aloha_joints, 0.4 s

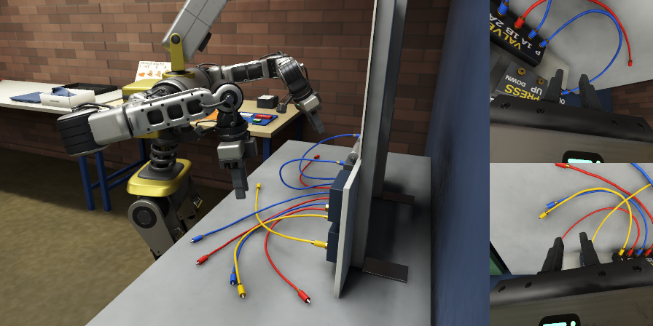R joints 71 101 -56 120 98 -94 21, 314 -432 206, 13 1 -99, 0 100 1, 29. L joints 100 15 -88 97 71 -101 103, 487 38 216, 44 19 -87, -40 92 0, 28. Torso joints 427. Base. Camera 446 -1173 569, -15 92 -37, 99 16 -1
[1.738, 0.264, -1.538, 1.699, 1.247, -1.756, 1.796, 0.26, 1.234, 1.758, -0.977, 2.096, 1.715, -1.637, 0.370, 0.26, 0.427, 0.000, 0.000, 0.000]

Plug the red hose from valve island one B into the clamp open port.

[1.776, 0.488, -1.644, 1.790, 1.288, -1.770, 1.959, 0.26, 1.233, 1.757, -0.977, 2.097, 1.714, -1.637, 0.372, 0.26, 0.427, 0.000, 0.000, 0.000]
